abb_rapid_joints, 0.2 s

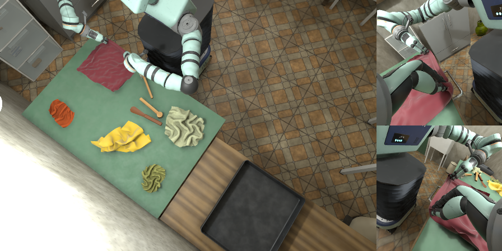R joints 66 85 -30 126 153 -88 -2, 409 -185 17, -34 1 -94, 1 100 0, 0, tips 13 32 105, 18 43 106, 4 39 106. L joints 109 63 -73 124 134 -61 10, 407 17 19, -34 -1 -94, -1 100 0, 0, tips 9 -33 105, 18 -39 105, 4 -44 106. Torso joints 40. Base. Camera 797 667 1245, -20 -15 -97, -57 82 -1
T_ROB_R: MoveAbsJ [66.1,84.9,-29.9,126.1,152.9,-88.2,-2.4], vmax, fine, tool0;
T_ROB_R: g_MoveTo 0.0;
T_ROB_R: Set_thumb [13.1,32.5,104.7];
T_ROB_R: Set_index [18.2,43.2,105.8];
T_ROB_R: Set_middle [3.7,39.3,105.5];
T_ROB_L: MoveAbsJ [108.9,63.4,-72.9,123.9,134.2,-60.7,9.8], vmax, fine, tool0;
T_ROB_L: g_MoveTo 0.0;
T_ROB_L: Set_thumb [9.3,-33.1,104.5];
T_ROB_L: Set_index [17.6,-39.3,104.5];
T_ROB_L: Set_middle [4.1,-44.2,106.0];
Set_torso [39.5];
Set_base [0.0,0.0,0.0];

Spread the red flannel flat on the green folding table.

T_ROB_R: MoveAbsJ [66.0,85.1,-29.9,126.3,153.1,-88.3,-2.4], vmax, fine, tool0;
T_ROB_R: Set_thumb [16.8,61.0,89.4];
T_ROB_R: Set_index [15.7,23.2,95.8];
T_ROB_R: Set_middle [4.3,31.8,100.0];
T_ROB_L: MoveAbsJ [108.8,63.4,-73.0,124.1,134.3,-60.9,9.8], vmax, fine, tool0;
T_ROB_L: Set_thumb [16.3,-62.5,88.7];
T_ROB_L: Set_index [15.6,-23.8,95.5];
T_ROB_L: Set_middle [4.1,-33.5,99.5];
